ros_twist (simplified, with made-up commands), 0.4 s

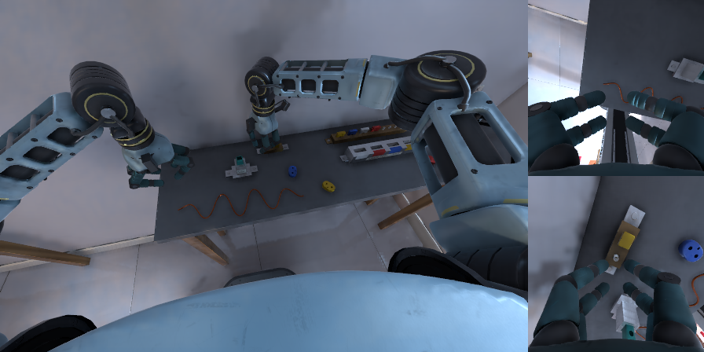R 526 -80 896, 0 0 -100, -89 -46 0, 19, tips 19 -17 131, 19 18 130, -19 18 131, -19 -17 131. L 392 170 975, 0 0 -100, 29 -96 0, 23, tips 19 20 109, 19 -20 109, -19 -20 109, -19 20 109. Base. Head -10 58. Camera 122 -11 1358, 52 -9 -85, -17 -98 0

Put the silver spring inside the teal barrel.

right_twist: {linear: {x: 0.000, y: 0.000, z: -0.023}, angular: {x: 0.00, y: 0.00, z: 0.00}}
right_gripper: {position: 0.010}
right_thumb: {thumb_x: 0.000, thumb_y: 0.005, thumb_z: 0.000}
right_index: {index_x: 0.000, index_y: -0.007, index_z: 0.000}
right_middle: {middle_x: 0.000, middle_y: -0.007, middle_z: 0.000}
right_ring: {ring_x: 0.000, ring_y: 0.007, ring_z: 0.000}
left_twist: {linear: {x: 0.000, y: 0.000, z: 0.000}, angular: {x: 0.00, y: 0.00, z: 0.00}}
left_gripper: {position: 0.023}
left_thumb: {thumb_x: 0.000, thumb_y: 0.000, thumb_z: 0.000}
left_index: {index_x: 0.000, index_y: 0.000, index_z: 0.000}
left_middle: {middle_x: 0.000, middle_y: 0.000, middle_z: 0.000}
left_ring: {ring_x: 0.000, ring_y: 0.000, ring_z: 0.000}
cmd_vel: {linear: {x: 0.000, y: 0.000}, angular: {z: 0.000}}
head: {pan: 0.00, tilt: 0.00}
